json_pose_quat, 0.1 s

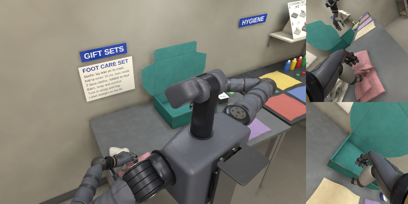R 484 -398 987, 0 0 -100, 98 -22 0, 46, tips 15 16 124, 21 78 126, 4 78 125, -13 78 122, -27 80 109. L 403 93 847, 3 -33 -94, -7 94 -33, 43, tips 14 -18 125, 21 -76 125, 4 -77 126, -13 -76 121, -28 -79 109. Base. Camera -282 430 1809, 66 -48 -58, -61 -79 -3
{"right": {"position": [0.484, -0.398, 0.987], "rotation": [0.000, -0.780, -0.625, 0.002], "gripper": 0.046, "thumb": [0.015, 0.016, 0.124], "index": [0.021, 0.078, 0.126], "middle": [0.004, 0.078, 0.125], "ring": [-0.013, 0.078, 0.122], "little": [-0.027, 0.080, 0.109]}, "left": {"position": [0.403, 0.093, 0.847], "rotation": [0.009, -0.035, 0.986, -0.166], "gripper": 0.043, "thumb": [0.014, -0.018, 0.125], "index": [0.021, -0.076, 0.125], "middle": [0.004, -0.077, 0.126], "ring": [-0.013, -0.076, 0.121], "little": [-0.028, -0.079, 0.109]}, "base": [0.000, 0.000, 0.000]}

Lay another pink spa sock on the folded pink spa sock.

{"right": {"index": [0.021, 0.077, 0.126], "middle": [0.004, 0.077, 0.125], "ring": [-0.012, 0.078, 0.122]}, "left": {"position": [0.403, 0.096, 0.862], "rotation": [0.007, -0.031, 0.988, -0.152], "gripper": 0.045, "thumb": [0.015, -0.017, 0.125], "index": [0.021, -0.077, 0.125], "middle": [0.004, -0.077, 0.125], "ring": [-0.013, -0.077, 0.122]}}
